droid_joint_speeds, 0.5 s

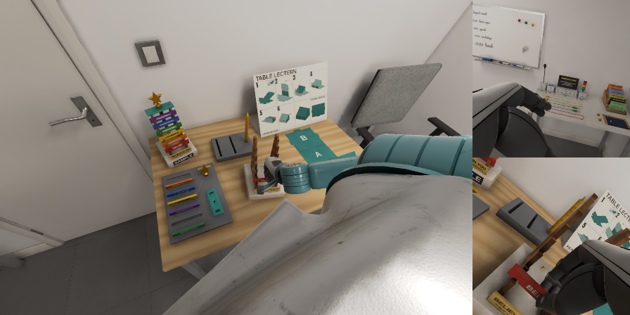R joints -29 63 -17 132 -8 -72 95, 285 -387 906, 7 -6 -100, 82 -57 9, 4, tips 15 37 125, 21 56 125, 5 56 125. L joints 26 119 -5 138 -118 89 -22, 381 484 1344, 75 14 -64, 15 -99 -4, 96, tips 15 12 123, 21 -106 124, 4 -106 125. Torso joints 428. Base. Head -42 51. Camera 90 -51 1479, 47 -42 -77, -67 -75 0

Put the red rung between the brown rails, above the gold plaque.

[0.10, 0.03, -0.01, -0.09, 0.24, 0.08, -0.11, 1.00, 0.000, 0.000, 0.000, 0.000, 0.000, 0.000, 0.000, 0.000, 0.000, 0.00, 0.00, 0.00, 0.00, 0.00, 0.00, 0.00, 0.00, 0.000, 0.000, 0.000, 0.000, 0.000, 0.000, 0.000, 0.000, 0.000, 0.000, 0.000, 0.000, 0.000, 0.00, 0.00]
